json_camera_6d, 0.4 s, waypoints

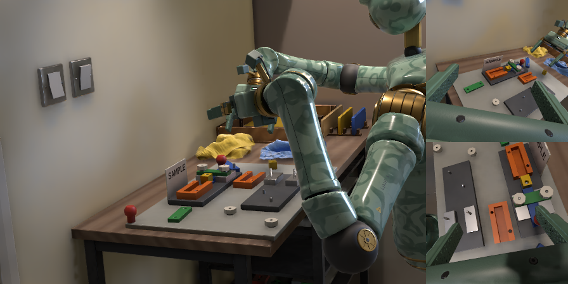R 97 -39 1899, -22 90 -38, -91 -4 42, 110. L 51 -66 1462, -44 10 89, 88 -16 45, 110. Base. Camera 1394, -7 -97 -22
{"right": {"position": [0.097, -0.039, 1.899], "rotation": [-0.365, -0.438, -0.822, -0.905, -0.040, 0.423], "gripper": 0.110}, "left": {"position": [0.051, -0.066, 1.462], "rotation": [-0.189, -0.982, 0.023, 0.879, -0.158, 0.451], "gripper": 0.110}, "base": [0.000, 0.000, 0.000]}

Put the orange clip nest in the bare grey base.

{"right": {"position": [0.099, -0.014, 1.905], "rotation": [-0.362, -0.438, -0.823, -0.907, -0.039, 0.419], "gripper": 0.070}, "left": {"position": [0.051, -0.067, 1.462], "rotation": [-0.188, -0.982, 0.023, 0.879, -0.158, 0.451], "gripper": 0.110}, "base": [0.000, 0.000, 0.000]}
